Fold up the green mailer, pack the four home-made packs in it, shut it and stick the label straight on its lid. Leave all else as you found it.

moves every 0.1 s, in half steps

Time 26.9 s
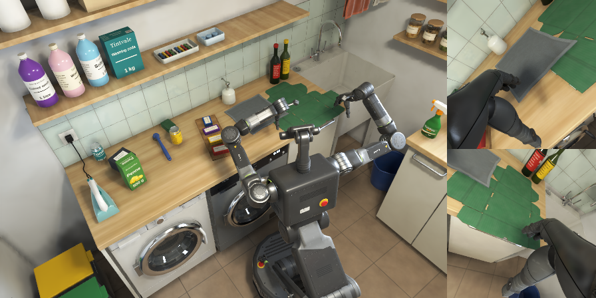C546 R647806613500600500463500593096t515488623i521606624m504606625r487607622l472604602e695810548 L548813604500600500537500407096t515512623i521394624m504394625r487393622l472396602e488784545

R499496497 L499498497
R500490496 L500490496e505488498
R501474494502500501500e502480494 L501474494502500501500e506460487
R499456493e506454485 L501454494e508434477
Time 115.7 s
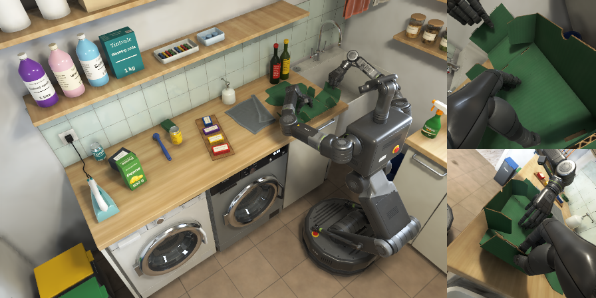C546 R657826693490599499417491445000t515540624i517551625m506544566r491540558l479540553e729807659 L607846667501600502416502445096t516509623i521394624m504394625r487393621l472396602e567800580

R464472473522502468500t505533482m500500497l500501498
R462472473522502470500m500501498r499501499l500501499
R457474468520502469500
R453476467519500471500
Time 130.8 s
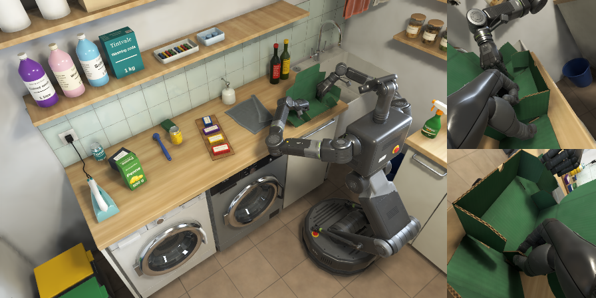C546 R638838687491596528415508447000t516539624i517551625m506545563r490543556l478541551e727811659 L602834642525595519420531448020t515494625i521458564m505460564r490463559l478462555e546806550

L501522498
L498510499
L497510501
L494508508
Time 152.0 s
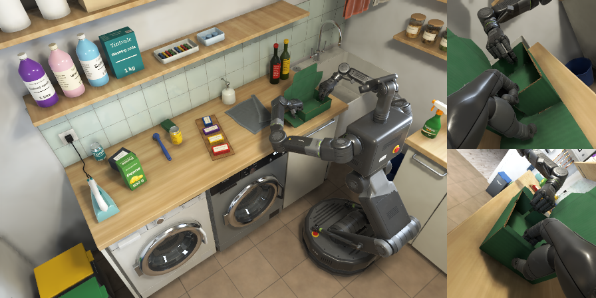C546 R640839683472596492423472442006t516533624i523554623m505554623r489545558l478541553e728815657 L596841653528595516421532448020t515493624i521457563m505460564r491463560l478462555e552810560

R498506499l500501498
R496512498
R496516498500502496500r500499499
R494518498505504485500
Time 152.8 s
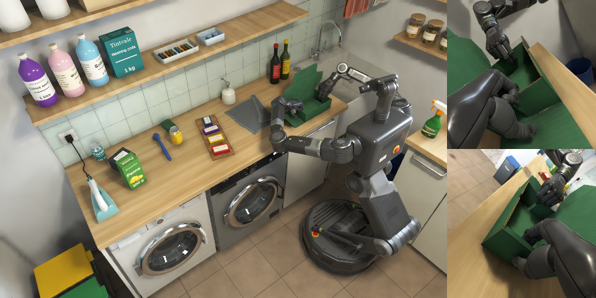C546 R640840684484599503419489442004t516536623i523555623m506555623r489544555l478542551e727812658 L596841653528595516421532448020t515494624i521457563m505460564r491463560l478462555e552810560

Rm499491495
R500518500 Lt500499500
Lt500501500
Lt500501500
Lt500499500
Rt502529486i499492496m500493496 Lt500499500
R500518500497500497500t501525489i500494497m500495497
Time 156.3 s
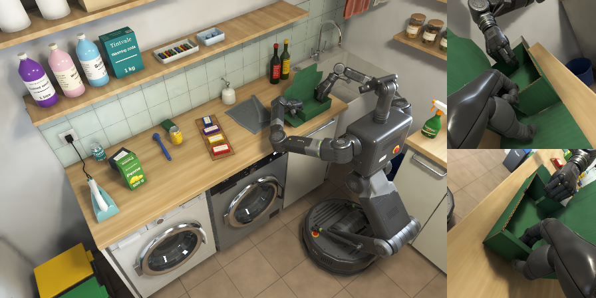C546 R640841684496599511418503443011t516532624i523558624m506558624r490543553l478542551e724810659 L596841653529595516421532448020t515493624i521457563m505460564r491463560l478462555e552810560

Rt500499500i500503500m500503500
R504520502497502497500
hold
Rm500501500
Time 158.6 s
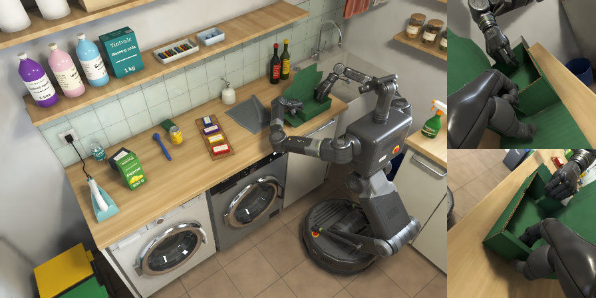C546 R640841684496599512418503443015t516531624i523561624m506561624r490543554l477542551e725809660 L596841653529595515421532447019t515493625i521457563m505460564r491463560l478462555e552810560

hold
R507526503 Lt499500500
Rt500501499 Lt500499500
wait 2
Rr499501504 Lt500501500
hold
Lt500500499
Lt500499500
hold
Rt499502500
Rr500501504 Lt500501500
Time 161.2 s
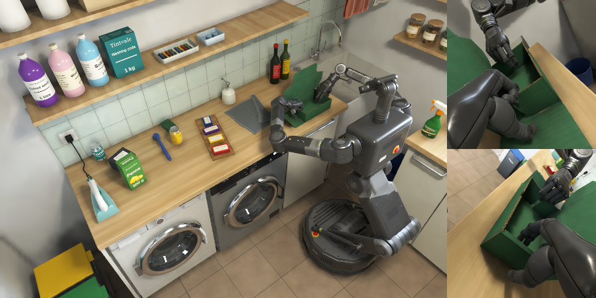C546 R639840683487599506419493442058t515510625i524583626m506583625r490541560l478540556e726811659 L596841653528595515421532447020t515494624i521457563m505460564r491463560l478462555e552810560

R497528497484498511500l501499503
R495530496483498510500r500502516 Lt500501500
R492532494482496512500r499503515l500500501 Lt500499500
R492532494482496512500 Lr499500499
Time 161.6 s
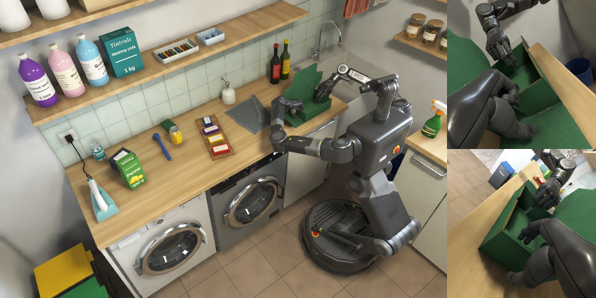C546 R638840683475597498421479443062t515508624i524585625m506585625r490540563l479539559e728814658 L596841653528595515421532447020t515494625i521457563m505460564r491463560l478462555e552810560

R490532493482496512500r499503515 Lt500499500
R491534492481496514500r500503515 Lt500502500
R491534492482496512500r500503515 Lt500502500
Rr500502515 Lt500500499
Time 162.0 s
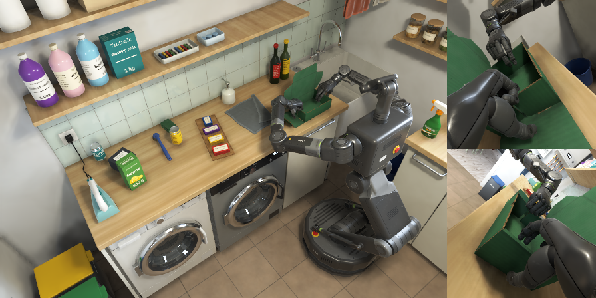C546 R637839682463592490425464444062t515508624i524585625m506585625r490541565l478539559e728818656 L596841653529595515421532447021t515494625i521457563m505460564r490463559l478462555e552810560

Lt500499500
Lt500499500
Rr499501514
Lt500501500
Rr499501514 Lt500500499
Rt500502500i500498500m500499500r500500510 Lt500499500
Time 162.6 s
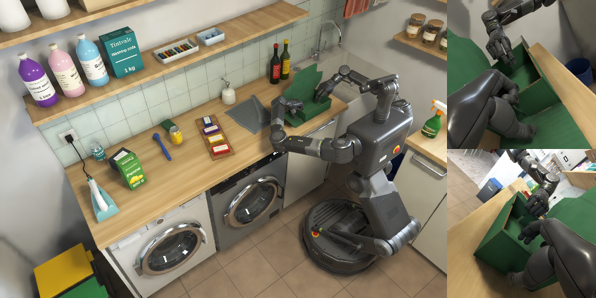C546 R637839682462592489426463444062t515508624i524585625m506585625r490540566l478539559e728818656 L596841653529595515421532447020t515494624i521457563m505460564r490463559l478462555e552810560

R493524495495498491500t500508500i500493500m500493500r500500503 Lt500499500
R497504497497498488500t500513500i500487500m500488500r500500501
R501486498501498483500t500512500i500488500m500488500 L499506497t500501500
R506470502506500481500t500498500i500489500m500489500 Lt500501500
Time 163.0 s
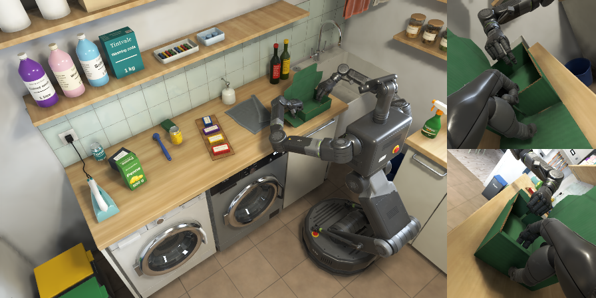C546 R637838682470595490423470443040t515517624i524572625m506572625r490540566l478539559e727816657 L596841653529595515421532448020t515493624i521457563m505460564r490463559l478462555e552810560

R507454503511502479500t500504500i500501500m500501500r500501500e494454515
R510450502515502476500t501520496i499495499m500495498r500500497l501501498
R506444501517502477500t503534491i498487496m499488495r500500497 Lt500499500
R503442499515502480500t500498500i500497500m500497500r500500501l500500501 Lt500501500
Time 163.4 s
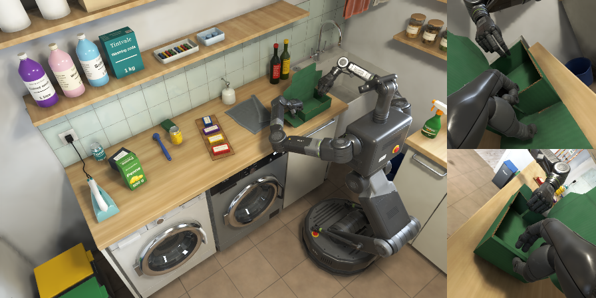C546 R640828683485599500419488442010t516538620i522562623m506563622r490540564l479540558e725807660 L596841653528595515421532448020t515493624i521457563m505460564r490463559l478462555e552809560

R499452497510502487500t500497501i501502501m500502501r500500502 Lt500501500
Rt500508498i500496500m500496500r500501499l500500499 Lt500499500
R499494497t502526491i499487496m500488496r500500497 Lt500499500i500501500
Rt499494502i500502501m500503501r500500499l501500500
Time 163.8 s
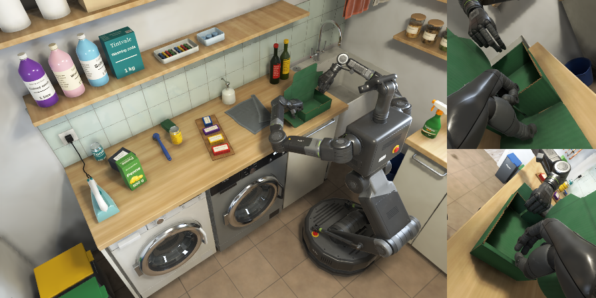C546 R640823683489599503418493443000t517547618i523557622m506558622r490540563l479539557e724803661 L596841653528595515421532448019t515493624i521458563m505460564r490463559l478462555e552809560

Rm500507503r500500502l500500502 Lt500501500
Rr500500502
Rr500500502l500500501 Lt499500500
R502500496r500500501 Lt500499500
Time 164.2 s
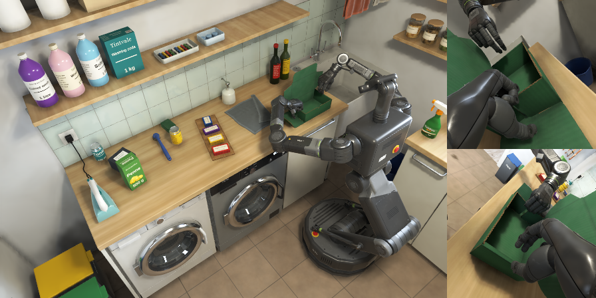C546 R640823683489599503418493443024t515527624i523566625m506566625r490540566l478539559e724803661 L596841653528595515421532448020t515494624i521458563m505460564r490463559l478462555e552809560

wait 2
R499498497 Lt500501500i500500501
hold
Lt499500500
R490502493502500496500 L500500496t500499500
R463510480504500491500 L500484496
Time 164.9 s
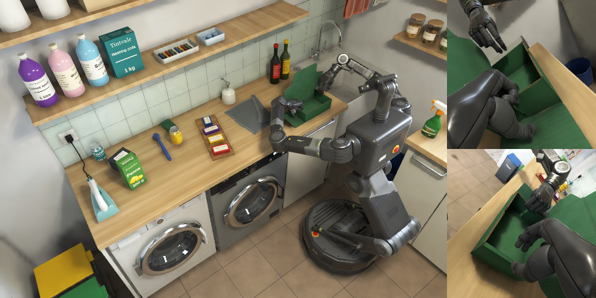C546 R640824683489599503418493443025t515527624i523566625m506566625r490540566l478539559e723803661 L596841653528595515421532448020t515494625i521458563m505460564r490463559l478462555e552809560

R442526468506502487500 L496462494
R441546466505502489500 L491438492t500501500
R454562469503502493500 L483430484
R471572477502500496500 L470430474502500501500t500501500
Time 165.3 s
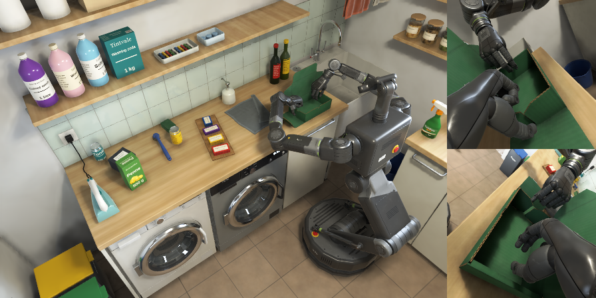C546 R629832678497600506417501444025t515527624i523566625m506566625r490540566l478539559e715806661 L594832652528595515421532447020t515494625i521458564m505460564r490463559l478462555e550805559

R480568485e492526494 L452440464504498500500t500499500e476472465
R487556490 L433454453507498499500t500499500e471480451
R492542492 L422470444507498499500
R498534495 L415478439507498499500t500501500
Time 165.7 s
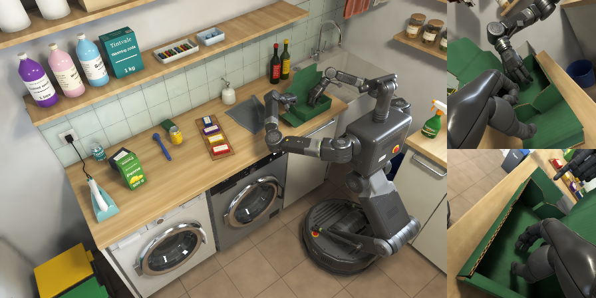C546 R626844675498600506418502443025t515527624i523566625m506566625r490540566l478539559e715811660 L582822644528594519422534448019t515493625i521458564m505460564r490463559l478462555e545801549

R501524498 L415482439509498500500
R503516499 L413482440508498501500t500500499
Ri501502501 L425486448506500501500t500499500e486492448
R504516502i501503501 L456490470e492494473
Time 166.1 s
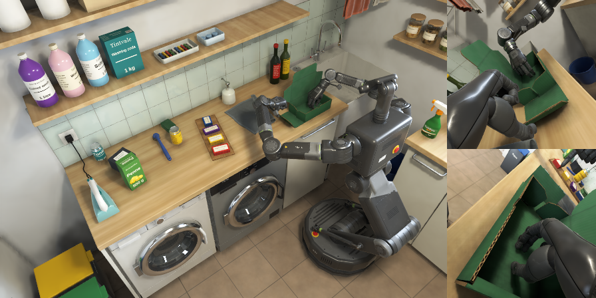C546 R625846675496600506418501443024t515526624i523564625m506566625r490540566l478539559e715812660 L565819632528593525423537449019t515493624i521458564m505460564r490463559l478462555e541801537

L485496489e498498490
Ri501504501 L502500501500500500500t500501500
Ri501505501 Lt500501500
Lt501500500l500501500
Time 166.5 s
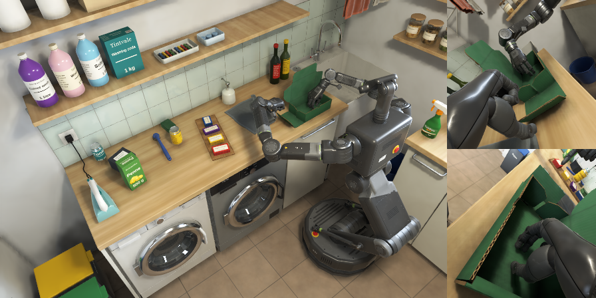C546 R625846675496600506418501443024t515527624i524565625m506566625r490540566l478539559e714812660 L563819631528592526423538449020t515494625i521458564m505460564r490463559l478462555e540801536

Ri501505502 Lt501501500i499503506m500500502
Lt500505500i499504531m500503515r500500501
Rt499500501i501505502 Lt499511500i501481555m500484546l500500501
Ri501506502 Lt500515499i503446553m501456557r500498504l501499502
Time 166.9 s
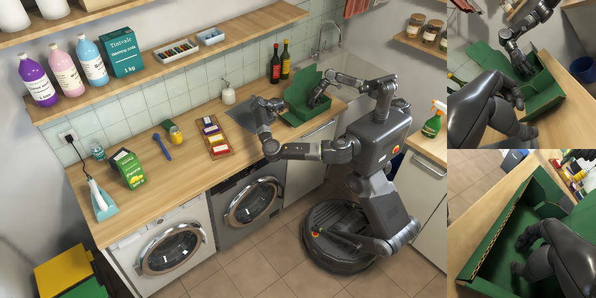C546 R625846675496600506418500443024t515527624i524565625m506566625r490540566l478539559e714812660 L563819631528593525423538449032t515501625i521453611m505456598r490463560l478463555e540801536

Ri501507502 Lt500512498i503436527m501435541
L502498501t500508498m501449515l501499504
Li501482497m501473501r500500502l501499503
Ri501507502 Li501493498r500500502
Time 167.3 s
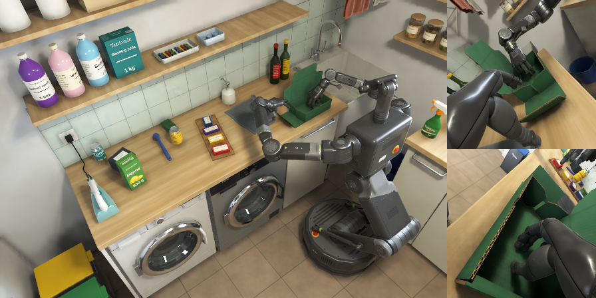C546 R625846675496600506418501443023t515528625i524565625m506566625r490540566l478539559e714812660 L563819631528593525423538449096t515512623i524397625m506395626r490461564l479462559e540801536

Ri500508502 Lt500501500r500499501
Rt499499500 Lt500498501i500501500r500498502
L504502502t500488502i500508501m500506500
Ri501509501 L506508502t500483502i500513501m500511500
L507512505t500487500i500513500m500511500
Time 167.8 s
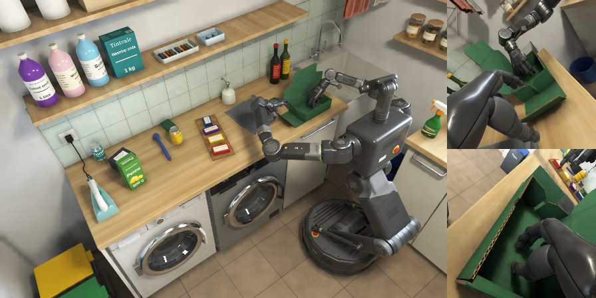C546 R625846675496600506418500443023t515528625i523565625m506566625r490540566l478539559e714812660 L563819631528592526423538449084t515501625i524404626m506400625r490460566l479461559e540802536

Rt500499499i501510501 L508514506t500491500i500511500m500512500
Rt500498500 L508514506t500490500i500511500m500512500
Ri501509502 L507516503t500487500i500512500m500512500
L507514505t500489500i500512500m500512500
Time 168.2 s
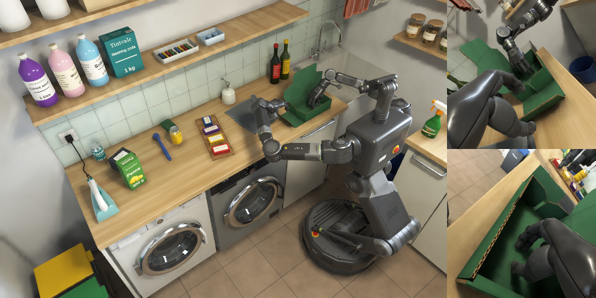C546 R625846675496600506418501443024t515528624i523566624m506566625r490540566l478539559e714812660 L565822632528593525423538449060t515490625i524417626m506414626r490460566l479461559e541803536

Rt500497500 L508514506t500491500i500505500m500512500
L508514506t500498500i500505500m500505500
L507514503t500497500m500504500
Ri502510503 L506510502t500496499i500504499m500503499r500500499
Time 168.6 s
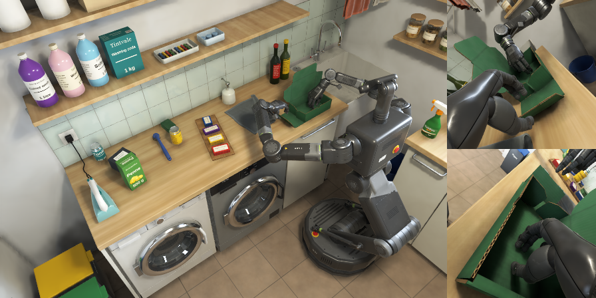C546 R625846675496600506418500443025t515526624i523566625m506566625r490540566l478539559e714812660 L566825633528593525423538449039t515481625i524427626m506425626r490460566l479461559e541805537

Rt500504500i500503501m500498499r500500499 Lt501487497i499507499m500508498r500500497l500499498
Rt501510498i500498499m500495498r500500497l500500498 Lt500499500i500499500m500501500r500501500l500499500
Rt501516496i499495498m500493497l501500497 Lt500503501i500498501r500500501l500500501
Rt500498501i500502501m500503501r500500501l500500501 Lt499506501
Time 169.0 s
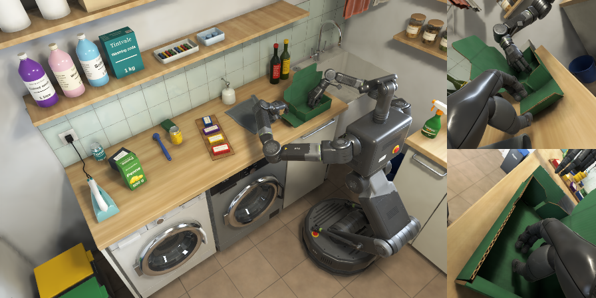C546 R625846675496600506418500443014t515534622i523564624m506562623r490540564l479539558e714812660 L566826633528593525423538449032t515476624i524429625m506429625r490460566l479461559e541805537

Rl500500502 Li500499500
Ri501505503
Rt500491502i501506503 L504496502
Rt500492501i501507502 L506496502
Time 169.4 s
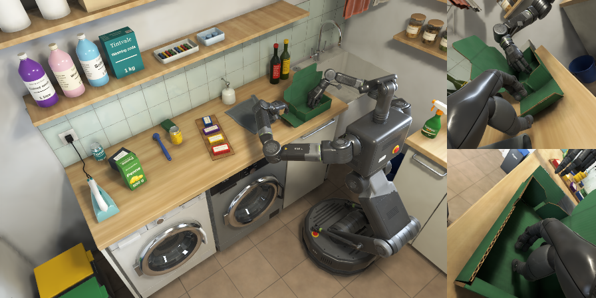C546 R625846675496600506418500443021t515530624i523564625m506567625r490540566l478539560e714812660 L566826633528592526423538449036t515478624i524428625m506428625r490460566l478461560e541805537

Rt500493501i501507502
Ri501507502
Ri501508502
hold
Ri501509502 L502502501t500497500i500503500m500503500
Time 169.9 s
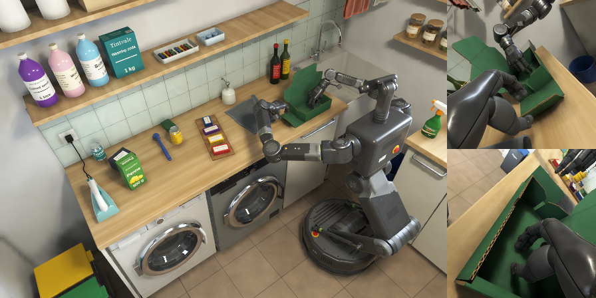C546 R625846675496600506418500443025t515526625i524564625m506567625r490540566l478539560e714812660 L567826633528592526423538449035t515478624i524428625m506428625r490460566l478461560e541805537

Rt500498500 L507512503t500495500i500505500m500505500
Ri501509502 L514526508t500495500i500505500m500505500
Ri501510502 L517534512t500496500i500505500m500505500
L517534512t500496500i500505500m500505500e504510506
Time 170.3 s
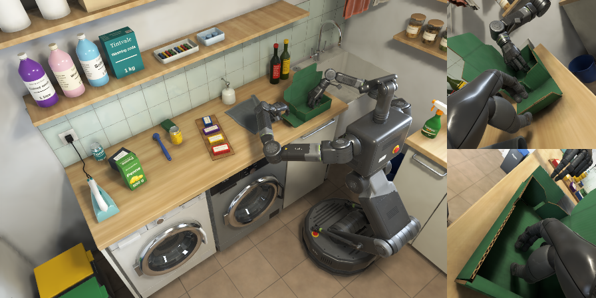C546 R625846675496600506418500443027t515524625i524565625m506567625r490540566l478539560e714812660 L569831635528593525423538449023t515473624i524434625m506435625r490460566l478461560e542807538

Rt501500500 L515534511t500496500i500505500m500505500
Rt501501500i501510501 L514530508t500496500i500505500m500505500
Rt501502500 L511520505t500496500i500505500m500505500
Ri501510502 Lt500496500i500505500m500505500
